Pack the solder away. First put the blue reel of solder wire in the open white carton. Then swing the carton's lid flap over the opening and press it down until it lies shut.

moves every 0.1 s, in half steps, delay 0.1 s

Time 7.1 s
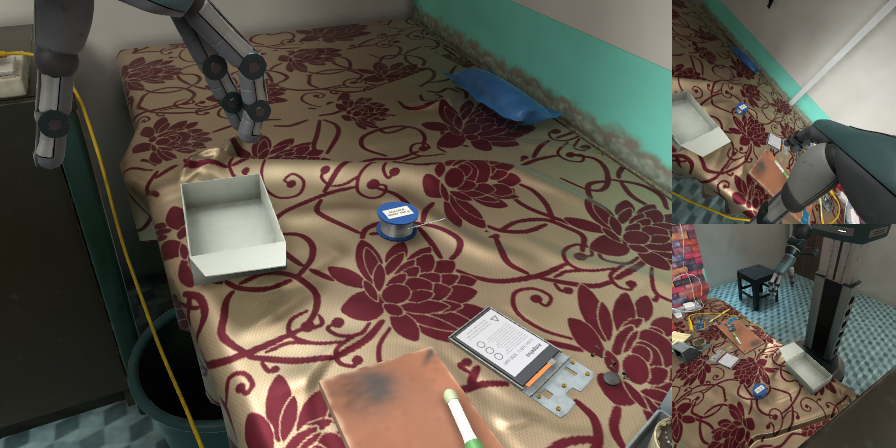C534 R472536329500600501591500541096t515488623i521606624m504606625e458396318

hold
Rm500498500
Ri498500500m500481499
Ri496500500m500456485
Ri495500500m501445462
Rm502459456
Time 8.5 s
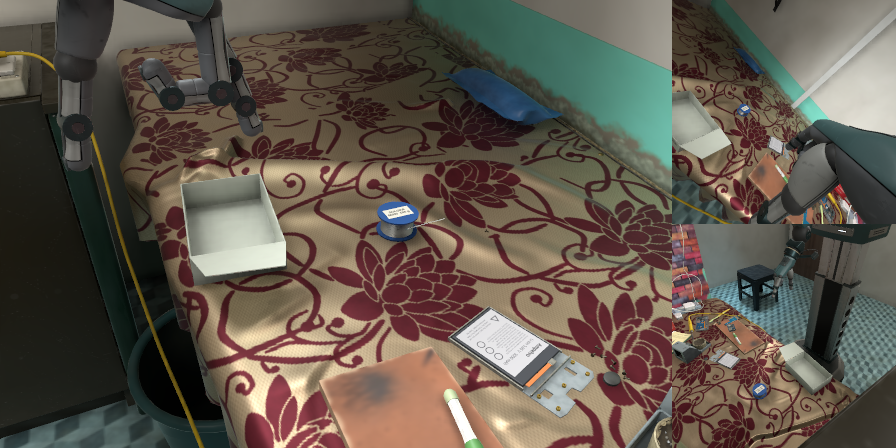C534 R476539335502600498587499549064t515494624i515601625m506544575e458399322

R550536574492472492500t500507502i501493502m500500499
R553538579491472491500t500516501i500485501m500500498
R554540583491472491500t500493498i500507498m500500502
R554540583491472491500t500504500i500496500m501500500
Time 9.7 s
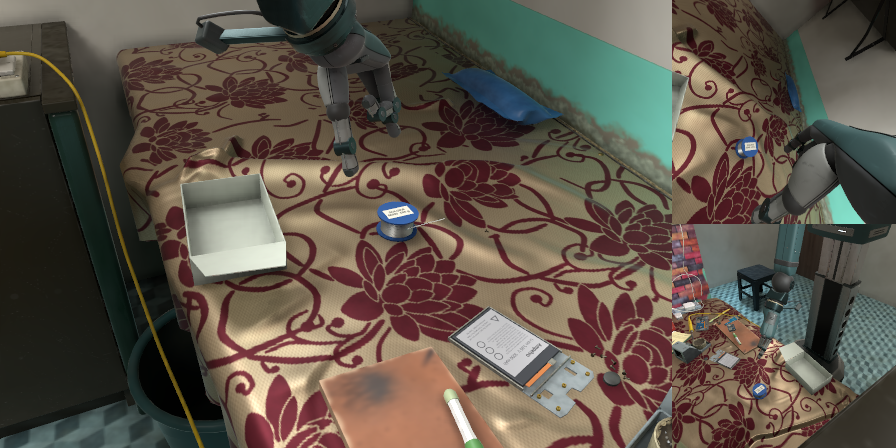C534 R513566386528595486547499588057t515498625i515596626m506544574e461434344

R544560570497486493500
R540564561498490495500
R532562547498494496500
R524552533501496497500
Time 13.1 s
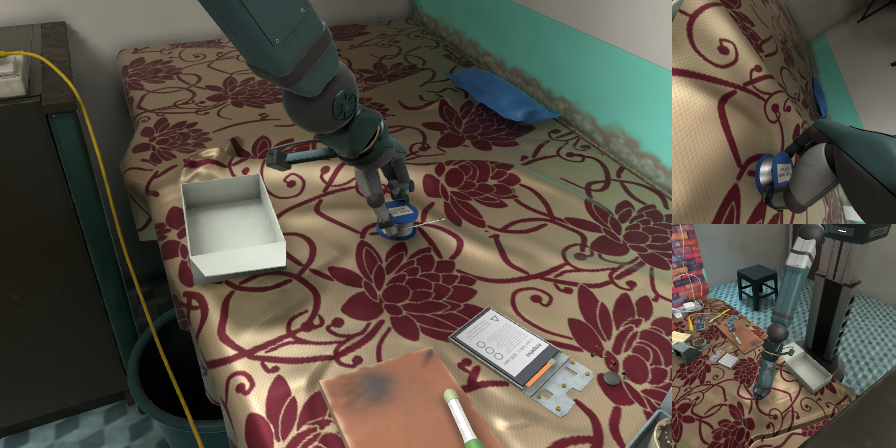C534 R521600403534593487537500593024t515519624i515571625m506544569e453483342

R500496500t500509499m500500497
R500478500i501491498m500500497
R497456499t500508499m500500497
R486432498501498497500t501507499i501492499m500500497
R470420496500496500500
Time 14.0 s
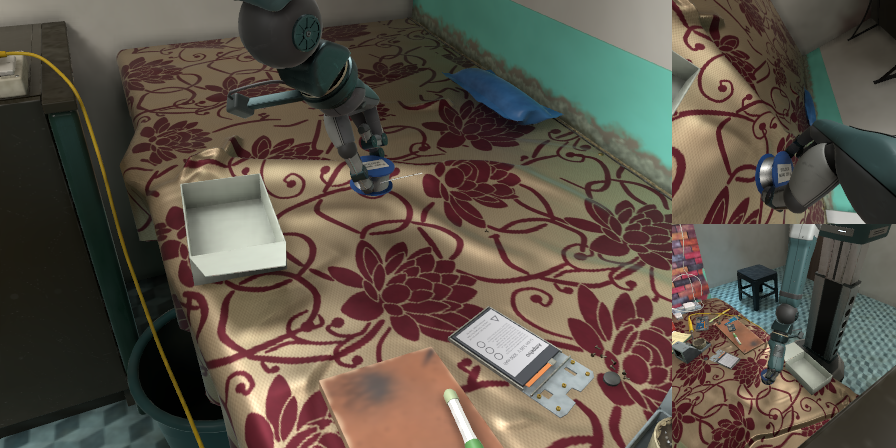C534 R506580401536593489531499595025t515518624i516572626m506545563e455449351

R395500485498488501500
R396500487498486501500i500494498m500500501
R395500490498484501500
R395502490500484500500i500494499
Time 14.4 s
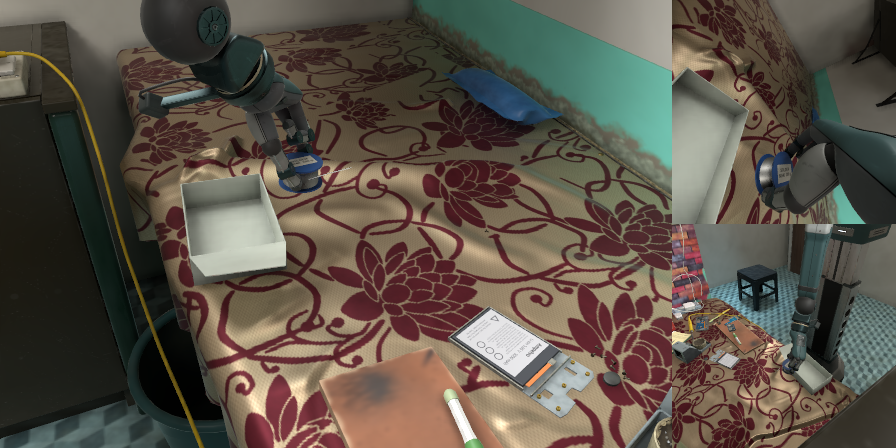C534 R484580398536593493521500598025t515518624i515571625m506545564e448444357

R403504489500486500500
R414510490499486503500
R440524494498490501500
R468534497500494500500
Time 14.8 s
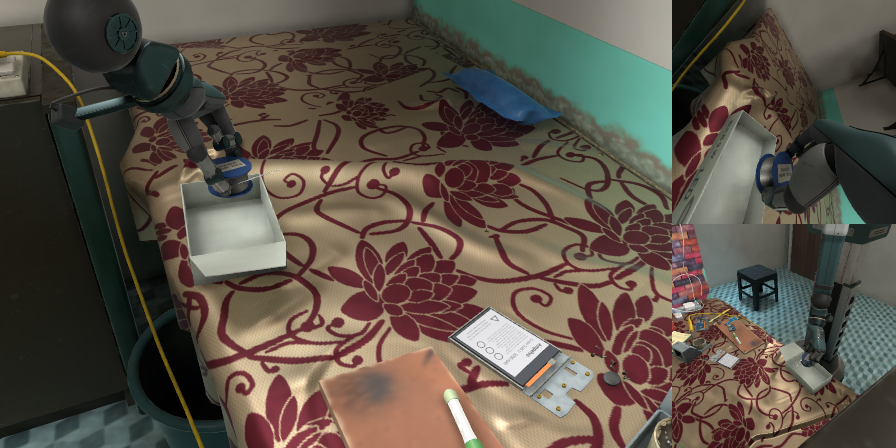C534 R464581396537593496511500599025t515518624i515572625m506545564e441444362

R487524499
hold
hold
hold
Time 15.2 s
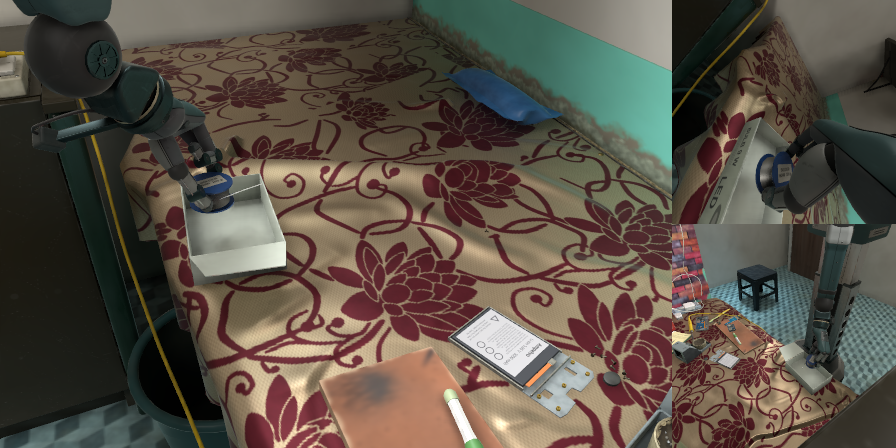C534 R462586396537593497509500600025t515518624i515572625m506545564e440447363

R501518502499502503500
R503536503
R503546503
R501548502
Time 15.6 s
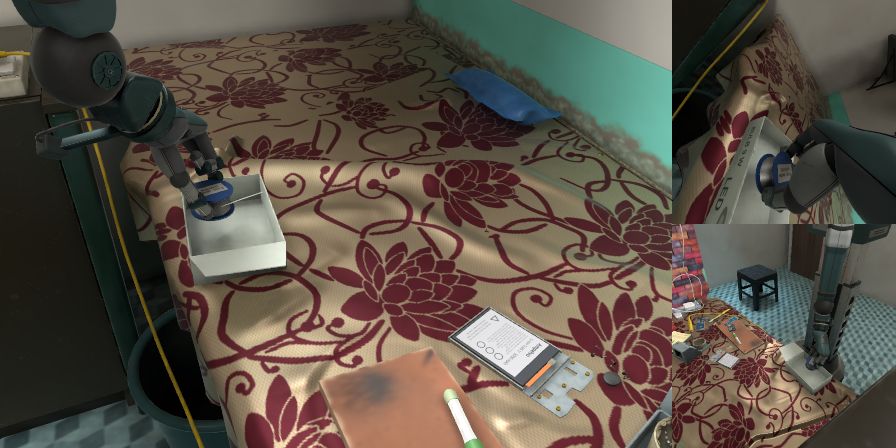C534 R462591396536593496510500600025t515518624i515572625m506545564e440454362

R499542498
R499532498
R500518500
hold
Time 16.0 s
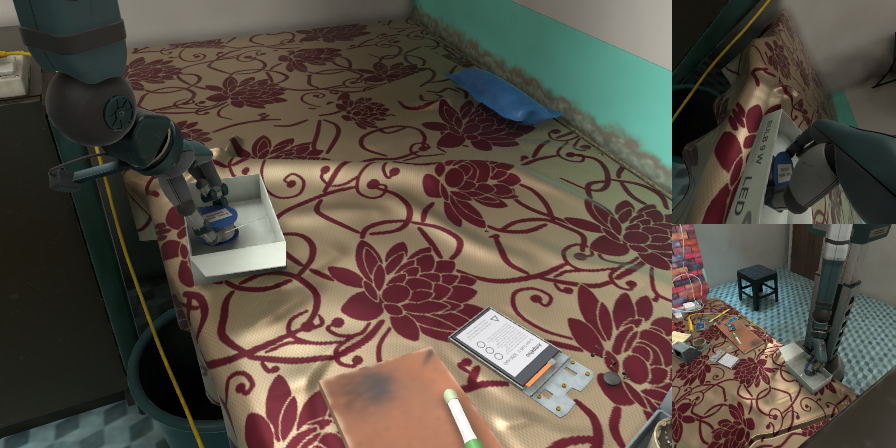C534 R462599396536593496510500600025t515518624i515572625m506545564e440461362

hold
Rt500505500i501495499
R500500500t500502500i500498500
R500498500t500499500i500501500
Rt500497500i500503500
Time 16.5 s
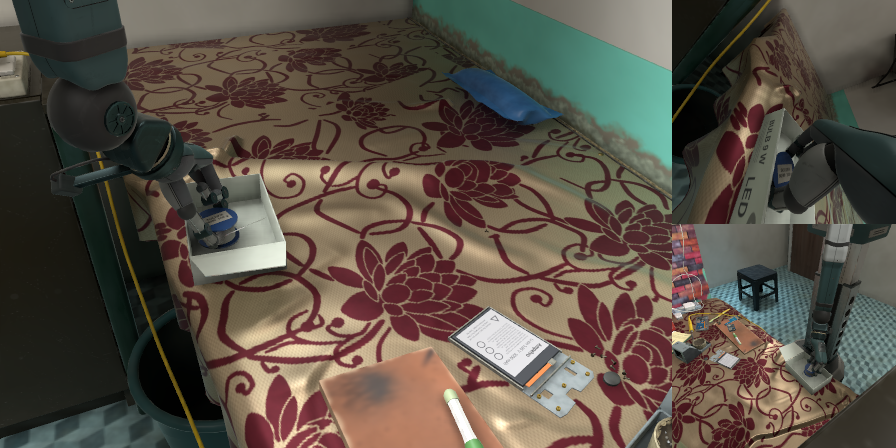C534 R462599396536593496510500600026t515517624i515572626m506545564e439461362

R500496500t500495500i500505500
R502494499t500490500i500513500m500499505
R502494499t500493500i500510500m500500506
R500490500t500497500i500506500m500500506
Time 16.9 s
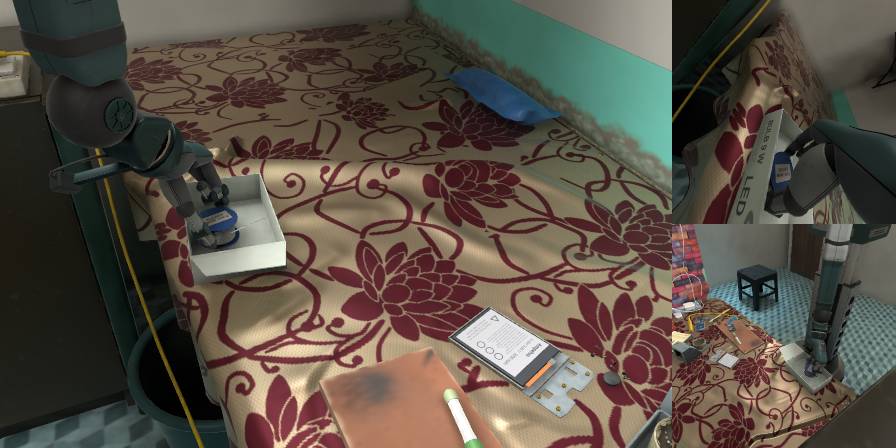C534 R462598396536593496510500600040t515509624i515583626m506544568e440460362

R500474500501502502500t500501500m500500505
R500454500502506504500m500499504
R503440497505514511500
R505436491507524516500m500500502
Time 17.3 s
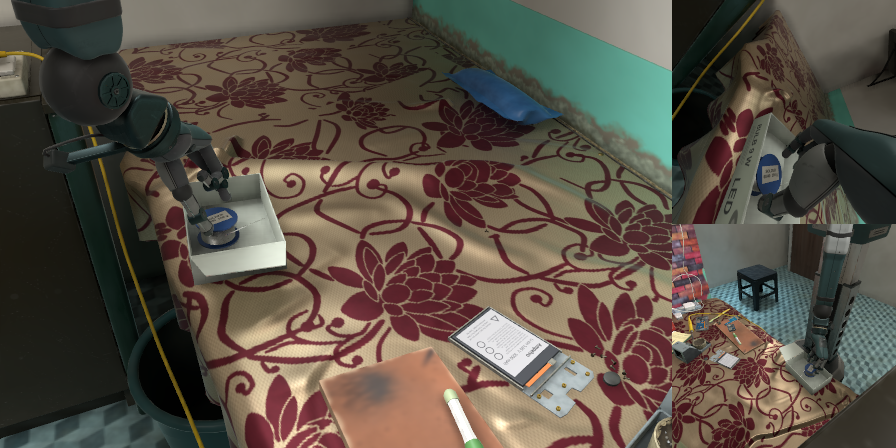C534 R462589396532595496515499599039t515510624i515584626m506543573e440451362

R507454482510530517500
R509476472510532517500
R511490466510532517500
R511496465510532517500
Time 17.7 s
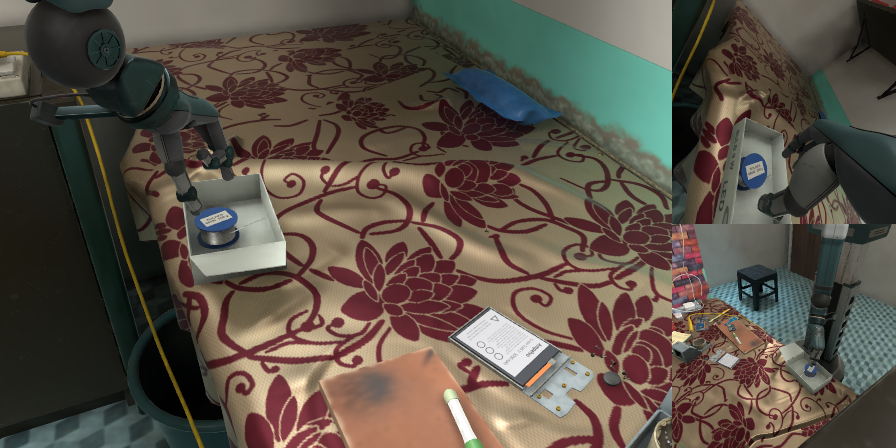C534 R463583391518598498538495592039t515510624i515584626m506544574e444444360

R511496465510532517500
R512496464510532517500
R512496462510532517500
R510496463509532516500
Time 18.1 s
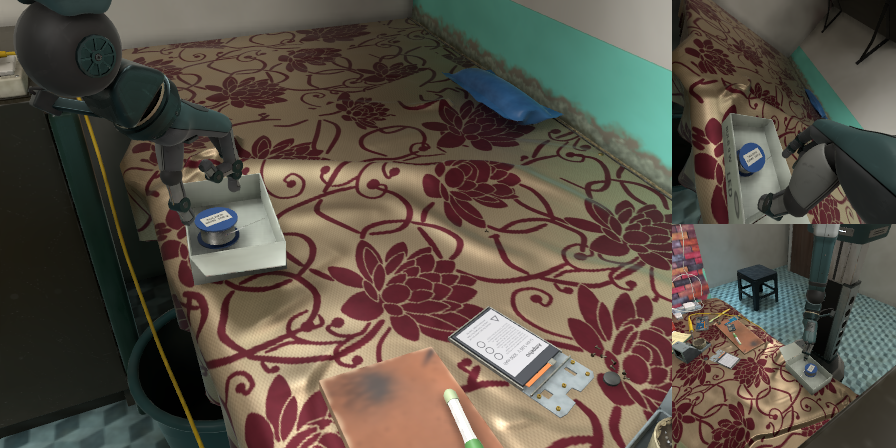C534 R465582383505600503560495580039t515510624i515584626m506544574e448443357

R511498465511532515500
R510498463511532515500
R510498463511532515500
R511496465511532515500
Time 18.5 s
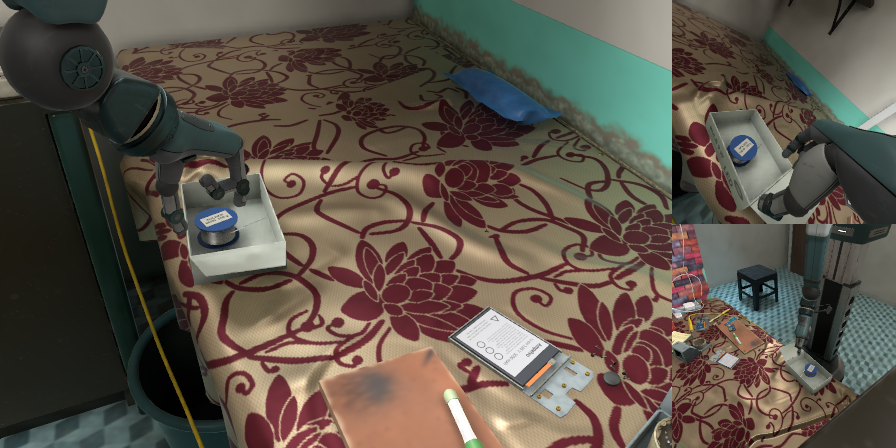C534 R466581376495599512578496563039t515510624i515584626m506544574e453443353

R510498463511532515500
R510498463511532515500
R509498461511532515500
R510496463513532514500
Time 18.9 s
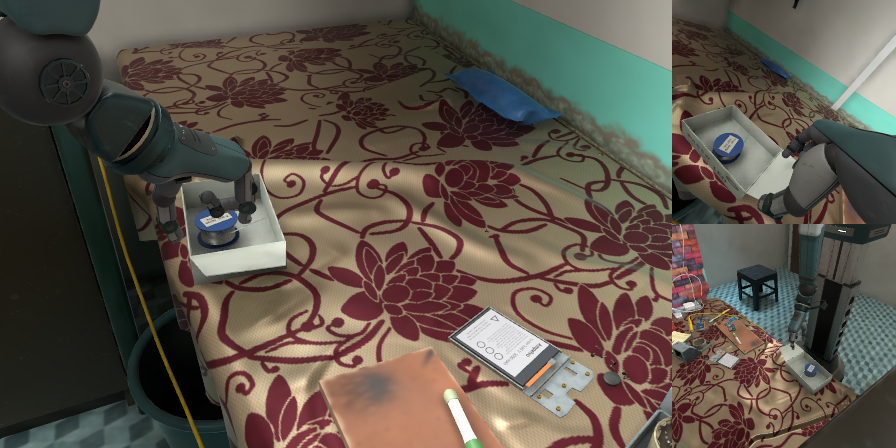C534 R468581369488597523591502542039t515510624i515584626m506544574e457443349

R510498463513532514500
R508498464512532512500
R507498462512532512500
R508500464513534514500
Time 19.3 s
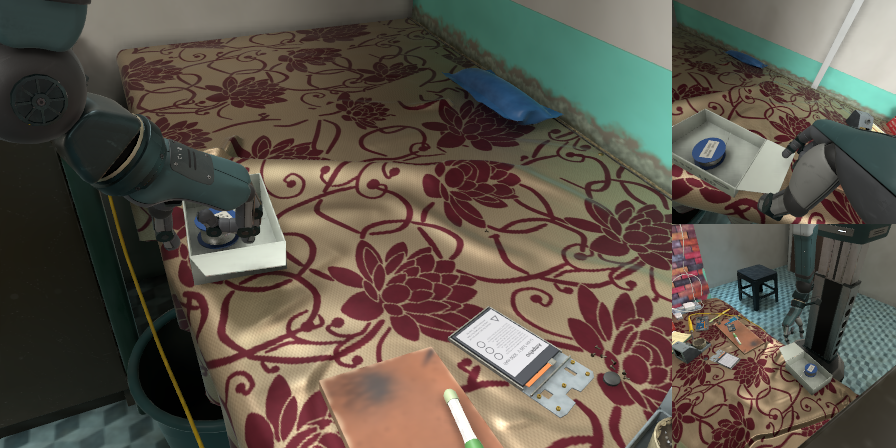C534 R469580361486593535598508519039t515510624i515584626m506544574e461444344

R506508469513532514500
R506516473512530512500
R505522482511526510500
R504522489510520509500
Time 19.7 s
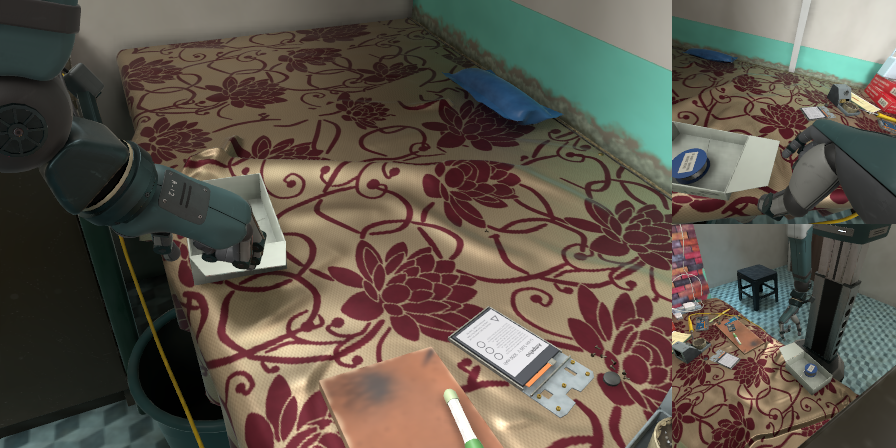C534 R470583356486587547599517498039t515510624i515584626m506544574e464448341

hold
R501504497501504502500
R501500497500500500500
hold
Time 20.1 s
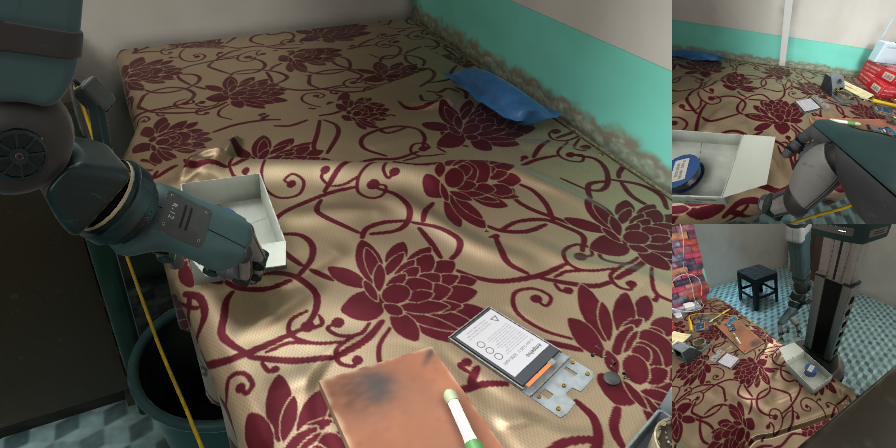C534 R471584356487586550598519493039t515510624i515584626m506544574e465449340

hold
R498518505
R495532513500496500500
R492522526500492500500
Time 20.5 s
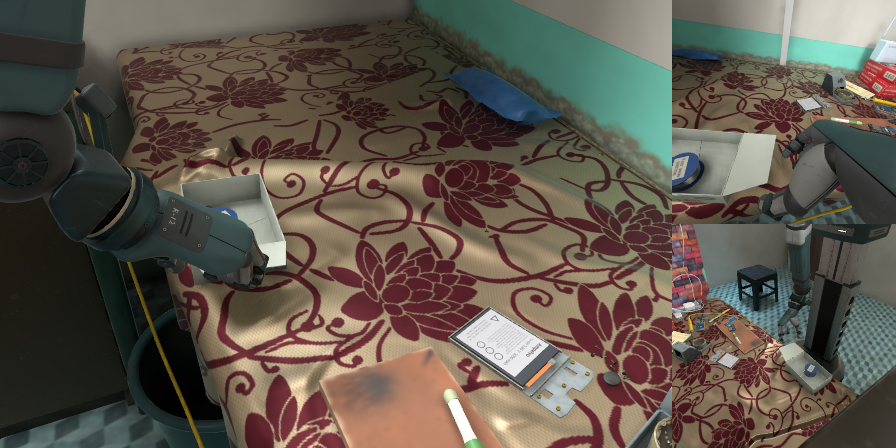C534 R470588357486586549598519495039t515510624i515584626m506544574e464453341

R488502538500490500500
R488478538500490500500
R489460535500490500500
R487458539500490500500
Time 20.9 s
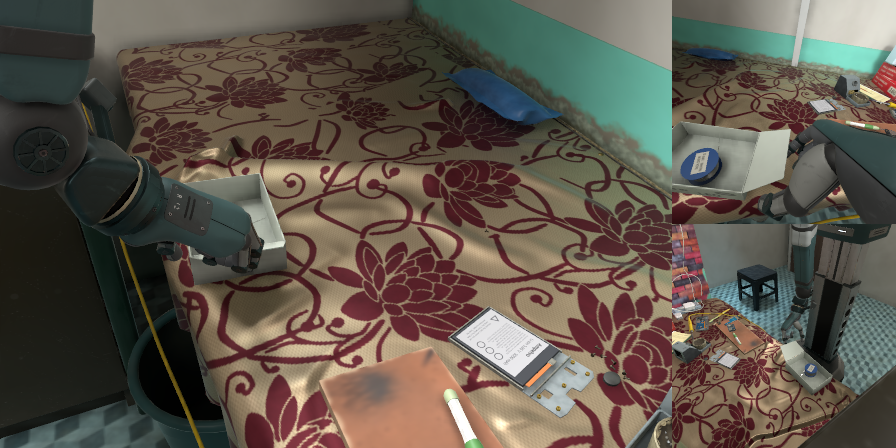C534 R468584365483586548598519502039t515510624i515584626m506544574e460449346

R484466549500488500500
R481482555500486500500
R482496558500486500500
R483514556500488500500
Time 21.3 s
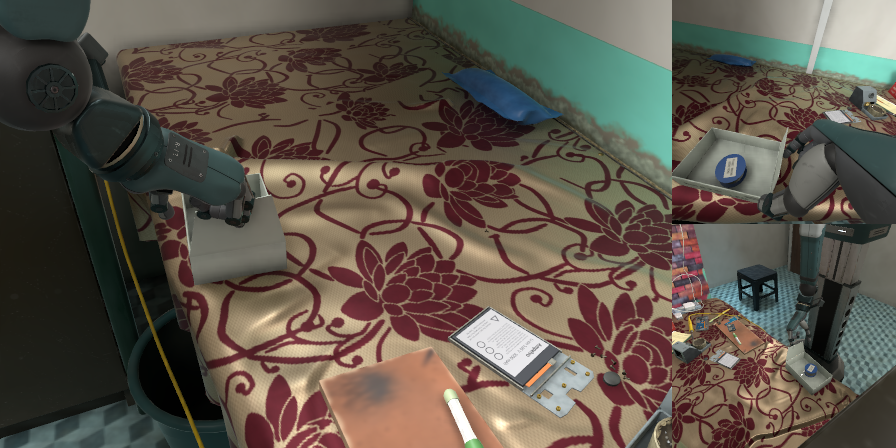C534 R464580376478586546598519511039t515510624i515584626m506544574e454443352

R485528550500490500500
R486536537500492500500
R490534526500494500500
R495524513
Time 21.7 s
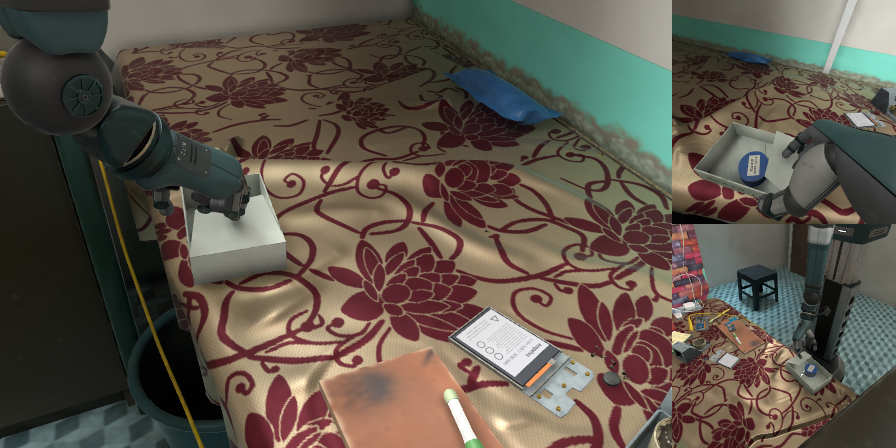C534 R461587384475586545597519518039t515510624i515584626m506544574e450450356

R500514504
R500508500
R500506500
hold
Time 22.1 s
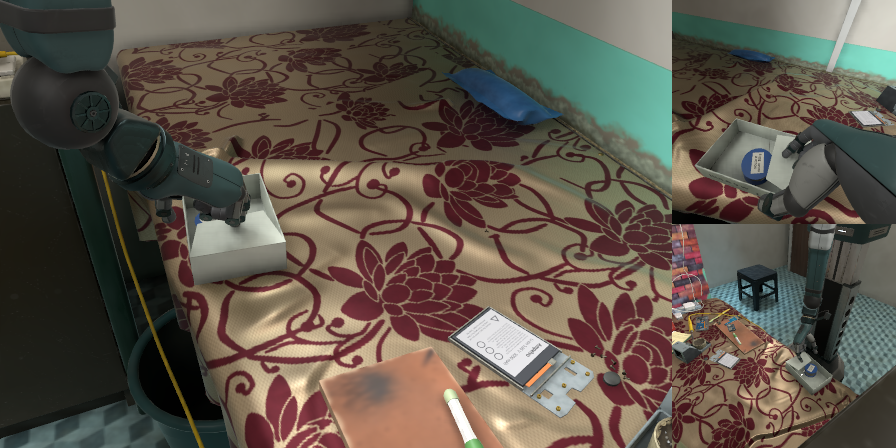C534 R461589385475586545597519518039t515510624i515584626m506544574e450452356

hold
hold
R497488499t500488500i500514499
R497468499t500485500i500520499
R501448497t500487500i500515499
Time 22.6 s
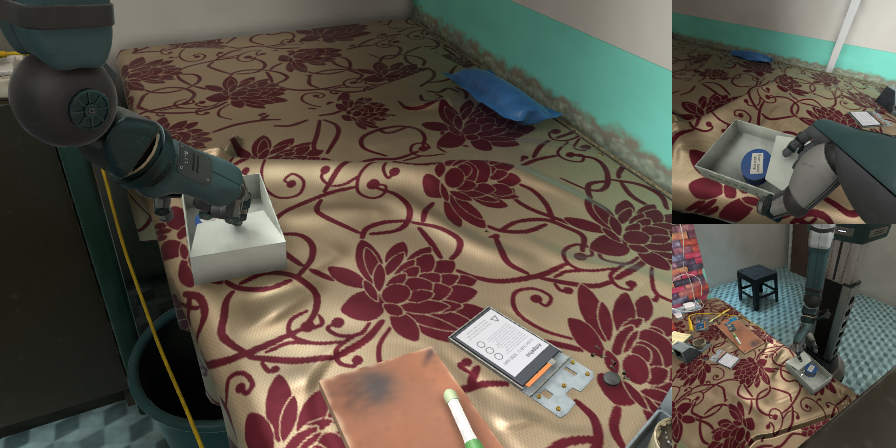C534 R461586385475586545597519518054t515501625i515596625m506544574e450449356

R500438491i500504500
R503432483500504500500
R505432478500506500500
R506442480500506500500i500499500
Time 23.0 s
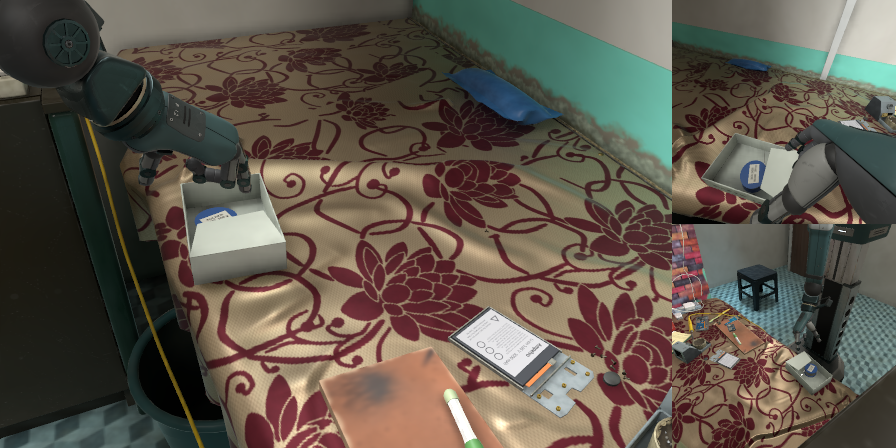C534 R462572381476586545597519516062t515494624i515600625m506544574e451435354

R505456482
R502476490
hold
hold
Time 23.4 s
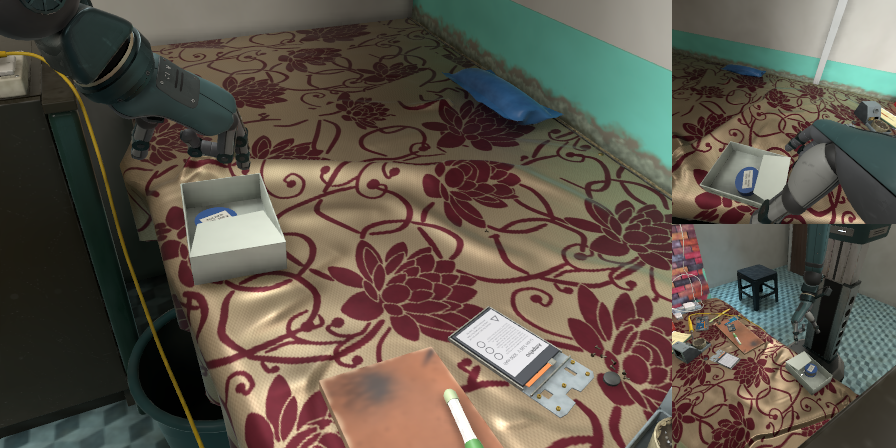C534 R463565379477586546597519514062t515494624i515599625m506544574e451429352

hold
hold
hold
hold
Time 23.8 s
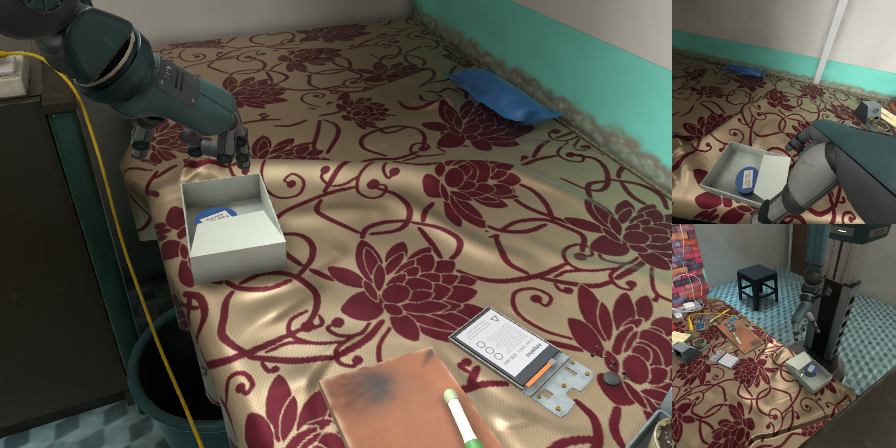C534 R463566379477586546597519514062t515494624i515599625m506544574e451429352

hold
hold
hold
hold
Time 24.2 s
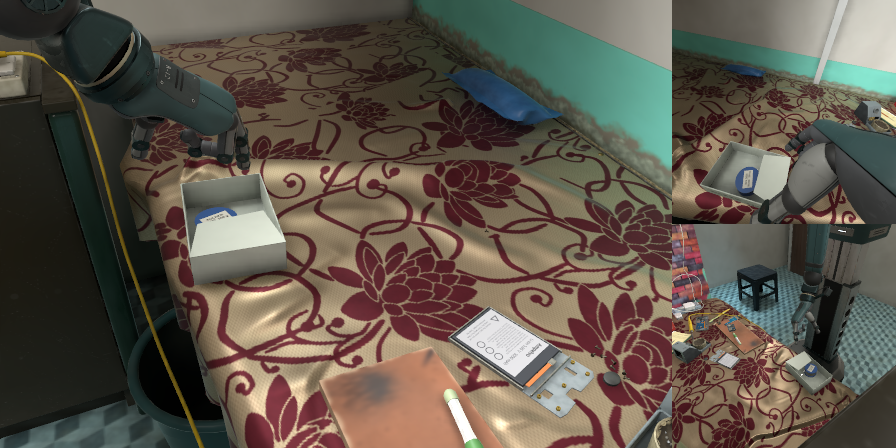C534 R463566379477586546597519514062t515494624i515599625m506544574e451429352

done
